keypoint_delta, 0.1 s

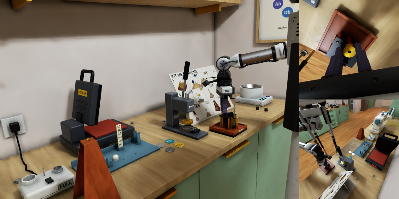R 334 345 1075, 0 100 0, 5 0 100, 24. Camera 446, -2 24 97, 100 7 0

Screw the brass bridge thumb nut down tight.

R501500501491500526507500473
